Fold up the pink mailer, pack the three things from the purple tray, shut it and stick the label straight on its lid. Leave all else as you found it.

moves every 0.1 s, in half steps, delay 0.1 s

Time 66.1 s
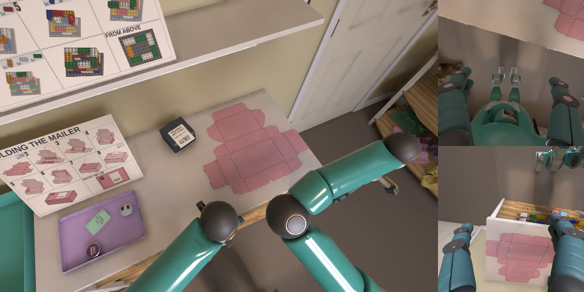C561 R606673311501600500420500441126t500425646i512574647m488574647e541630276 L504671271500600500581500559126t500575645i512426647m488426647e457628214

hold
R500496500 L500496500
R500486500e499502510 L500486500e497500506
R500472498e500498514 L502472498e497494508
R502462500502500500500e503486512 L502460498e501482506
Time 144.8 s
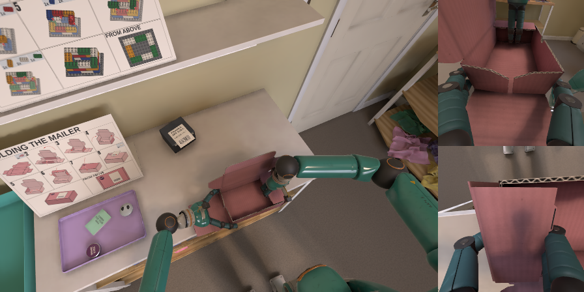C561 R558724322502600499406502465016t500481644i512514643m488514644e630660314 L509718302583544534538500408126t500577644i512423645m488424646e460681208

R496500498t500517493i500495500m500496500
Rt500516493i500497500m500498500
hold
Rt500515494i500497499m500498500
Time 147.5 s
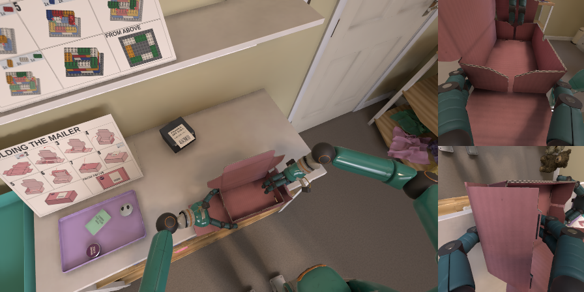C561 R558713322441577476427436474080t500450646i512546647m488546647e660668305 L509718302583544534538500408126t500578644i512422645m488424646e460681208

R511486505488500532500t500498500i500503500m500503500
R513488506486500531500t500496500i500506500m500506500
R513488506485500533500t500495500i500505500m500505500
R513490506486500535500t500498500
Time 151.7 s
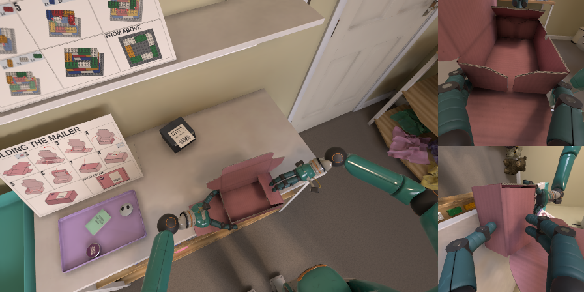C561 R559711321422556471447417483049t500466646i512532647m488532647e667678296 L509722302583544534538500408126t500578644i512422645m488424646e461683208

R483510490518502447500t500506499i500496499m500496499
R485514493519502449500
R487516494517500453500
R491518496515500458500
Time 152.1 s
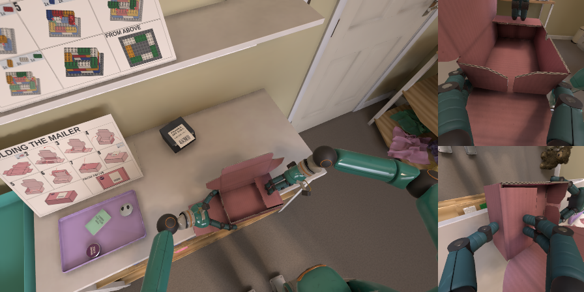C561 R557714319453587483418450473039t500471645i512527646m488528646e655663309 L509722302583544534538500408126t500578644i512422645m488424646e461683208

R495518497511500467500t500504500i500497500m500497500
R498518499507500475500
R500516500507500479500i500497500m500497500
R500514500507500481500t500503500i500497500m500497500
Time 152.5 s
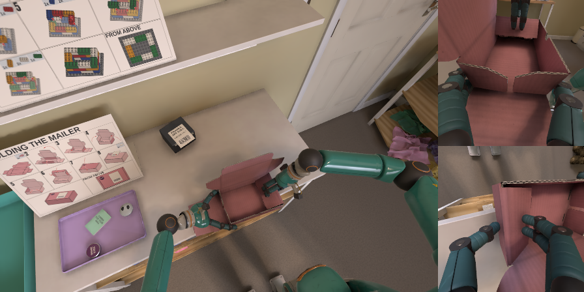C561 R556717319470595489410468471035t500474645i512526646m488526646e647661313 L509722302583544534538500408126t500578644i512422645m488424646e461683208

R500514500506500483500t500503500i500497500m500497500
R500516500507498481500t500503500i500497500m500497500
R501520498508498477500t500503499i500497500m500497500
R501528498508500473500t500504499i500497500
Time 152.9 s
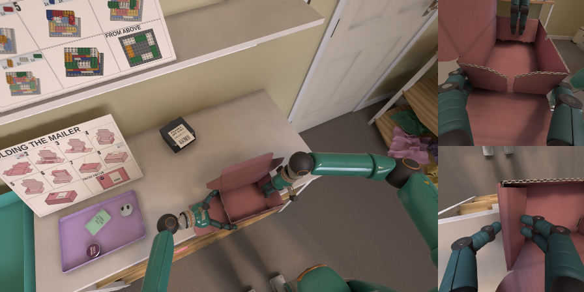C561 R557720319484599494407483469030t500476645i512523645m488523646e640660314 L509722302583544534538500408126t500578644i512422645m488424646e461683208

R500530500509500471500t500504499i500497500m500497500
R502520501507500481500t500504500i500496500m500496500
R504508500t500505499i500495499m500495499
R506502501501500498500t500506499i500495499m500495499
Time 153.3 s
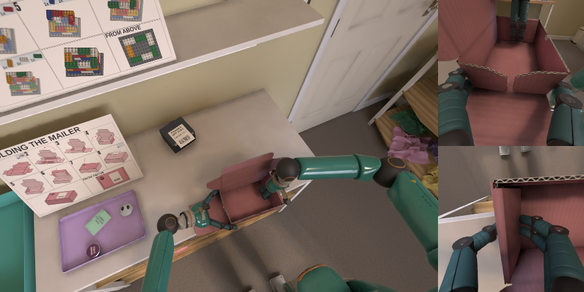C561 R557724319500600499405500468025t500479644i512521646m488521646e631659315 L509722302583544534538500408126t500578644i512422645m488424646e461683208

R508504502t500507499i500493499m500494499
R507504503t500507498m500493498
R507502503t500508498i500491498m500491498
Rt500508497
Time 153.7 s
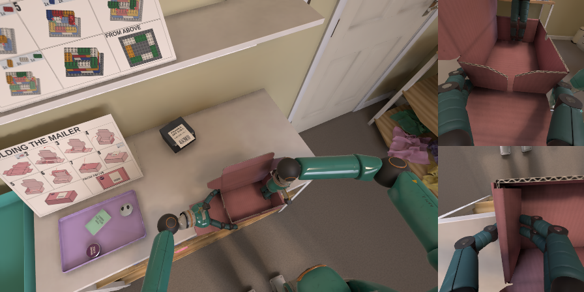C561 R558724320500600499405500468022t500481644i512520646m488520646e632659315 L510722302583544534538500408126t500578644i512422645m488424646e461683208

R504504500t500510496i500490497m500490497
Rt500511496i500489497m500490497
Rt500512496m500489497
hold
Rt500513495i500488496m500488496
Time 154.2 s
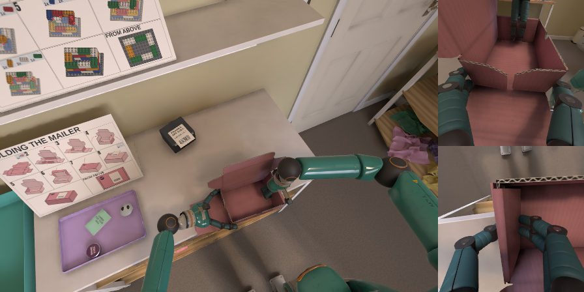C561 R559724320500600499405500468021t500481644i512519646m488519646e632659315 L510722302583544534538500408126t500578644i512422645m488425646e461683208

hold
Rt500515494i500487496m500487496
hold
Rt500516493i500486495m500486495
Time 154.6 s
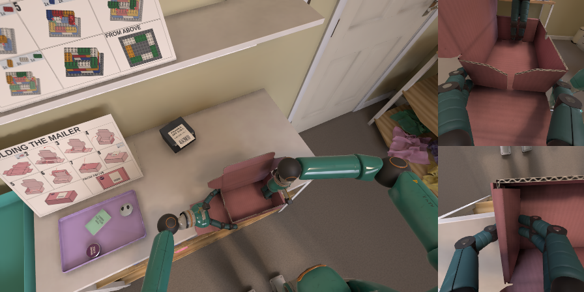C561 R559724320500600499405500468021t500481644i512519646m488519645e632659315 L510722302583544534538500408126t500578644i512422645m488425646e461683208

hold
R502502501t500518493i500485495m500485495
R502500501496500509500
R502496501493502521500t500519492i500486495m500486495
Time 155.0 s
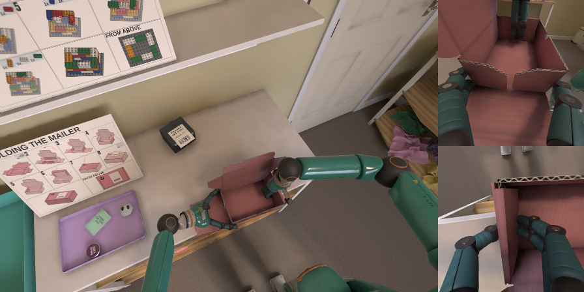C561 R559724320501600499405500468016t500483644i512516645m488516645e632659315 L510722302583544534538500408126t500578644i512422645m488425646e461683208

R504494502490502526500t500518492i500486495m500486495
R502492501490500526500t500517492i500486495m500486494
R499496502494500517500t500516493i500488496m500487495
Rt500517492i500487495m500486494
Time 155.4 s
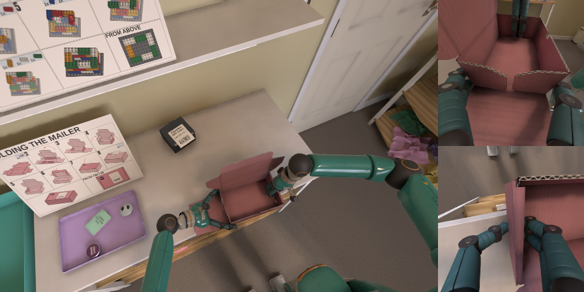C561 R560723320484598493406482470004t500489642i512510644m488510644e642661313 L509722302583544534538500408126t500578644i512421645m488424646e461683208

R497500501499498502500t500518492i500485494m500485494 L505502498500498500500
R496500505500494500500m500484492 L507500494501494498500
R495500506500492500500 L509500491501492498500
R495498506500490500500 L508500493500492500500
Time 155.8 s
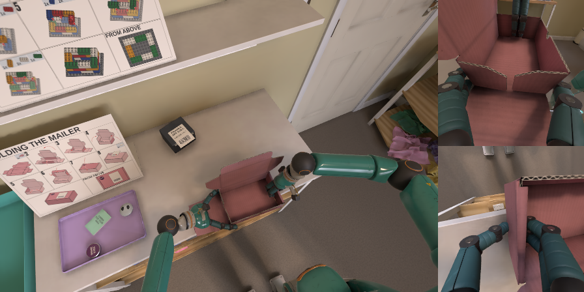C561 R560723321481598492407480468003t500490642i512510645m488510644e643661313 L509722301582544537541500409126t500578644i512421645m488424646e460683206

R495498506500490500500 L508502493500492500500
R495500506500492500500 L506502492500494500500
L505502494500496500500
hold
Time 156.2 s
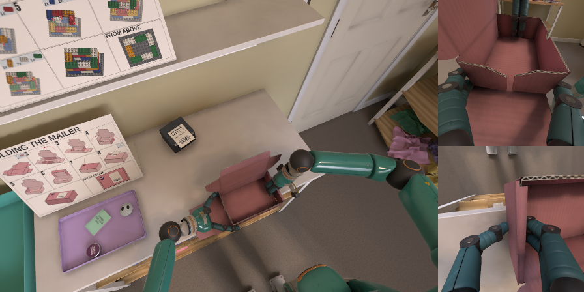C561 R559723322482598491410480462003t500490643i512510645m488510644e642661314 L510722300580544542546500411126t500578644i512421645m488424646e460684202

L504500500
hold
Ri500484492
R496500498503498493500
R494500499508498484500
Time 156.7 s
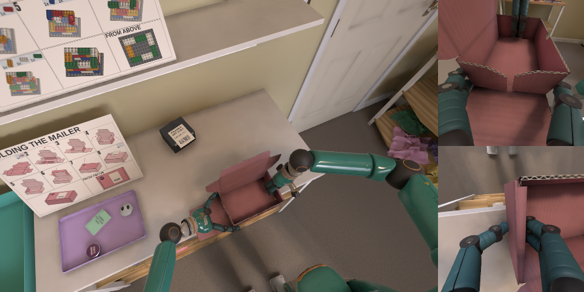C561 R559723323483598491410481462003t500490643i512510645m488510644e640660314 L510722300579544543547500412126t500578644i512421645m488424646e459684201

R492502498510500478500
R493502497510500478500
R495502496510500478500
R496502498510500478500
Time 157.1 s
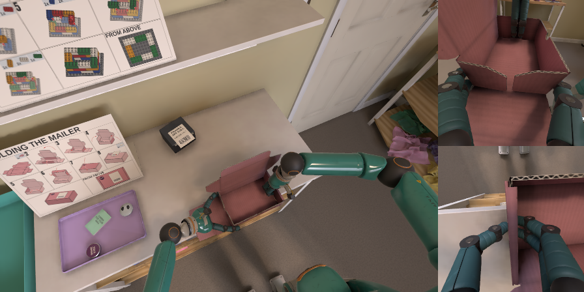C561 R558724322496600497408495460003t500489643i512509644m488509644e634659315 L510722300579544543547500412126t500578644i512421645m488424646e459684201

R496502498507500485500t500520490i500486494m500486494
Re486490502
hold
hold
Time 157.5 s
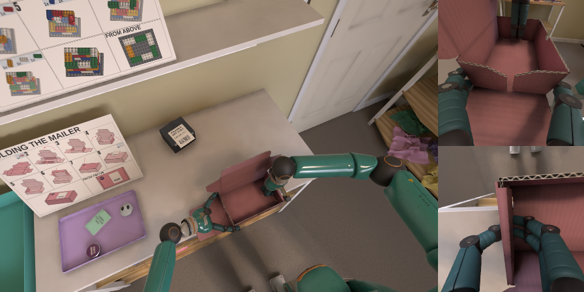C561 R558724322507600501408507460004t500488644i512509644m488509644e628657315 L510722300579544543547500412126t500578644i512421645m488424646e460684201

hold
Rt500512495i500493497m500492497
Rt500501500i500499500m500499500
Rt500499500i500501500m500501500
Rt500498500i500503500m500503500
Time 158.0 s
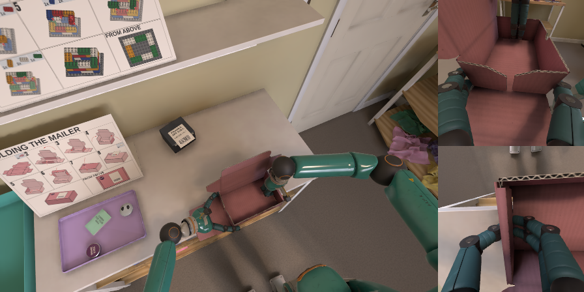C561 R558724322507600501408507460006t500486645i512509645m488509644e627657316 L510722300579544543547500412126t500578644i512421645m488424646e460684201

Rt500499499
hold
hold
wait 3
R498500499499500502500t500501499
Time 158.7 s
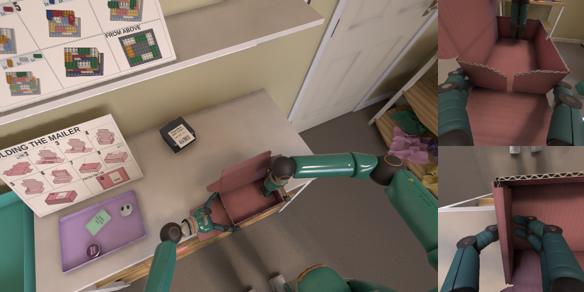C561 R558724322507600501408507460011t500484644i512512644m488512644e627657316 L511722300579544542547500412126t500578644i512421645m488424646e460684201

R499498497496500509500
R500498496495502511500t500502499
hold
R498498499499500502500t500503499
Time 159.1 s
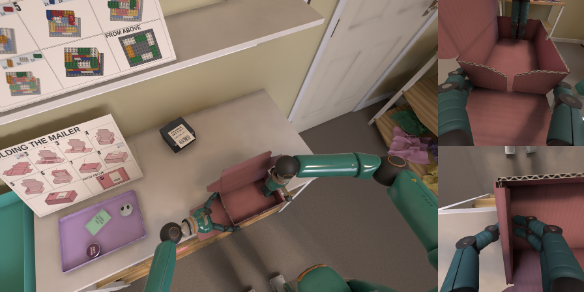C561 R558724322502600499408501461012t500483644i512512644m488512644e630658315 L511722299579544542547500412126t500578644i512421645m488424646e460684201

hold
Rt500504499
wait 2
R500498500t500497500i500508501m500507501
R500496500t500495500i500509501m500509501
R502490501t500494501i500509502m500509502 L502502501
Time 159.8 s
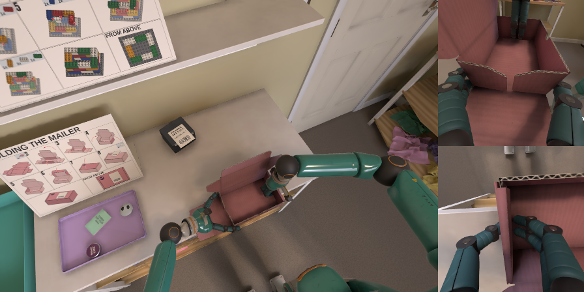C561 R558724322501600499408501461013t500483644i512513645m488513644e630657315 L510722299579544542547500412126t500578644i512421645m488424646e460684201

R504484502t500495500
R502462501t500497501i500503501m500503501
R502440501
R507436503m500501500
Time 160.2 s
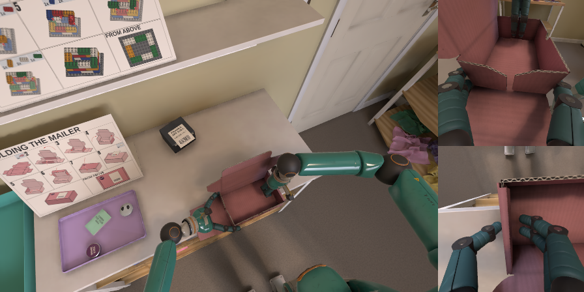C561 R558719322501600499408500461028t500476645i512522647m488522646e631655316 L511722300579544542547500412126t500578644i512422645m488424646e460684201

R513448506
R522474510
R525500512
R518512508
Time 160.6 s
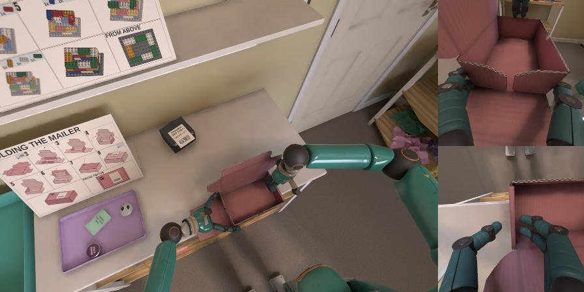C561 R561708323501600499408500461030t500476645i512522647m488522646e634650317 L511722300579544542547500412126t500578644i512422645m488424646e460684201

R505514503
R500514500
R500516500m500501501
Ri500501501
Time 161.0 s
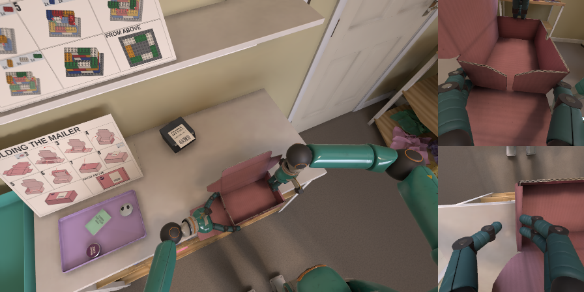C561 R563710324500600499408500461029t500476645i512522646m488522646e636651317 L511722299579544542547500412126t500578644i512422645m488424646e460684201

R504514502i500502501 Lt500499500i500501500m500501500
Lt500501500i500501500m500501500
Ri500503502m500503502 Lt500502499i500498499m500498499
Lt500503498i500497498m500497498
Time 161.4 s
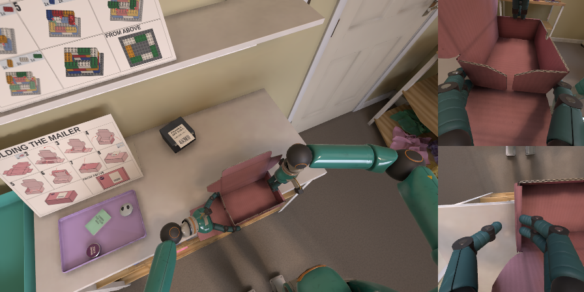C561 R563710324500600499408499461029t500476645i512522646m488522646e636651317 L511722299579544542547500412126t500578644i512421645m488424645e460684201

Ri500503502m500503502 Lt500503498i500497498m500496498
Rm500503501 Lt500502499m500498499
Ri500504502 Li500500499
Lt500499501i500501501
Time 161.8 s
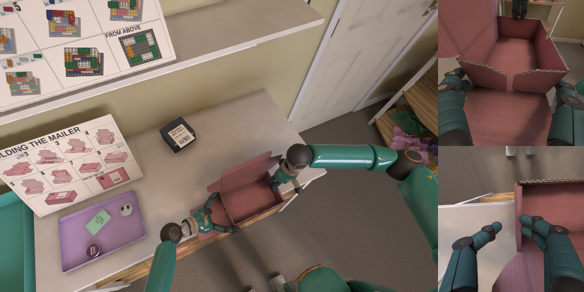C561 R563710324500600498408499461031t500476645i512522646m488525647e636651317 L511722299579544542547500412126t500581642i512419643m488421644e460684201

Ri500504503m500499500 Li500502501
Ri500504503
hold
Ri500505503m500498499
hold
Rm500498499
hold
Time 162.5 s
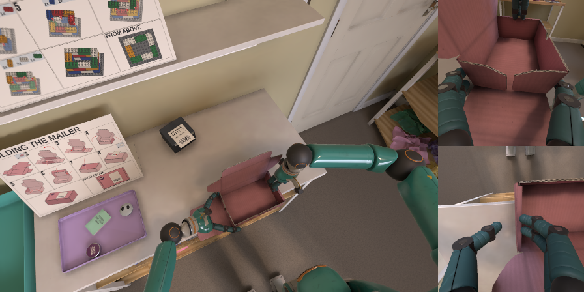C561 R563710324500600498408499461031t500476646i512524647m488524647e636651317 L511722299579544542547500412126t500580643i512421644m488421644e460684201

Ri500501500
Ri500497498
hold
hold
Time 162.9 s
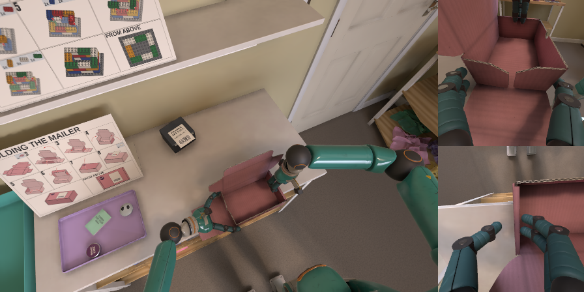C561 R563711324501600499408500461031t500476646i512524647m488523647e636651317 L511722300579544542547500412126t500580643i512421644m488421644e460684201

L501502498498500499500
R501500498i500499500 L502502496
hold
hold
hold
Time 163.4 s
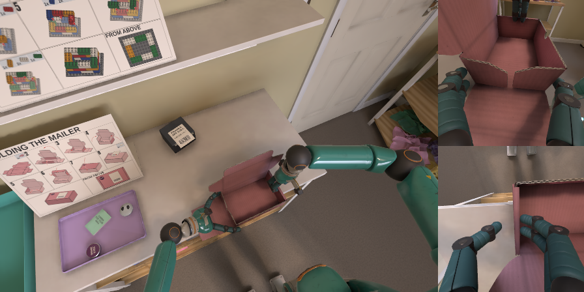C561 R563711324501600499408500461030t500476646i512523647m488523647e636651317 L511722299579544542547499412126t500580643i512421644m488421644e460684201

Lt500508494i500492494m500492494
Lt500513491i500487491m500487491
hold
Li500493495m500493495
Lt500502498
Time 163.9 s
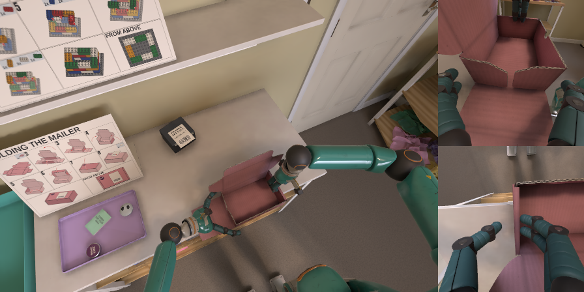C561 R563711324501600499408500461030t500476646i512523647m488523647e636651317 L511722299579544542547499412126t500593634i512409635m488409635e460684201

hold
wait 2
R494490499t500499500i500501500m500501500
R482470496
R456466491 L484496492
